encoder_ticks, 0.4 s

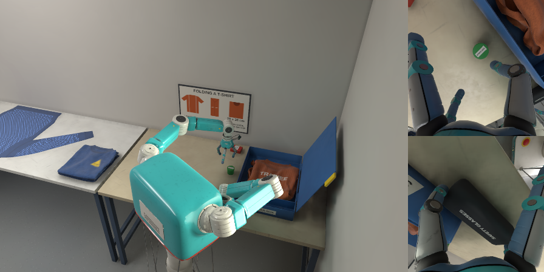R joints 90 18 -109 109 50 -57 5, 363 7 35, 33 17 -93, -52 85 -3, 126, tips 0 -68 124, 104 0 101, 0 93 110, -104 0 101. L joints 83 45 -84 64 -84 79 -24, 583 263 153, 0 0 -100, 52 -85 0, 69, tips 0 41 123, 96 0 108, 0 -42 123, -96 0 108. Torso joints 483. Base. Camera -570 -904 1456, 52 63 -58, 77 -64 -1
3071,2255,808,3286,2617,1399,2106,126,0,-68,124,104,0,101,0,93,110,-104,0,101,2992,2556,1094,2772,1097,2949,1779,69,0,41,123,96,0,108,0,-42,123,-96,0,108,483,0,0,2048

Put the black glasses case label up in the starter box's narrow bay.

3064,2259,809,3286,2613,1410,2106,126,0,-84,116,104,0,100,0,92,111,-104,0,100,2993,2556,1094,2773,1097,2949,1779,70,0,41,123,97,0,108,0,-42,123,-96,0,108,483,0,0,2048
